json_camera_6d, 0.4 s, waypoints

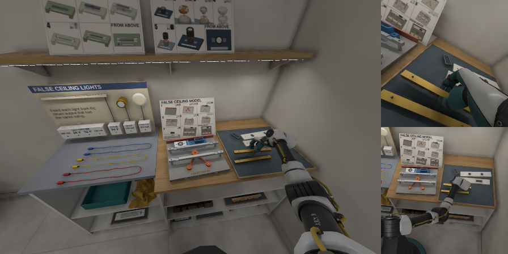R 407 151 829, -22 78 59, -12 -62 78, 14, tips 14 33 125, 22 61 125, 3 61 123, -10 40 66, -21 39 60. Base. Camera 1469, 1 -80 -59
{"arm": {"position": [0.407, 0.151, 0.829], "rotation": [-0.968, -0.100, -0.230, -0.121, -0.619, 0.776], "gripper": 0.014, "thumb": [0.014, 0.033, 0.125], "index": [0.022, 0.061, 0.125], "middle": [0.003, 0.061, 0.123], "ring": [-0.010, 0.040, 0.066], "little": [-0.021, 0.039, 0.060]}, "base": [0.000, 0.000, 0.000]}

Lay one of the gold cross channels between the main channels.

{"arm": {"position": [0.374, 0.126, 0.812], "rotation": [-0.976, -0.206, -0.076, 0.069, -0.617, 0.784], "gripper": 0.000, "thumb": [0.015, 0.044, 0.122], "index": [0.022, 0.057, 0.123], "middle": [0.003, 0.056, 0.121], "ring": [-0.010, 0.040, 0.067], "little": [-0.021, 0.039, 0.059]}, "base": [0.000, 0.000, 0.000]}
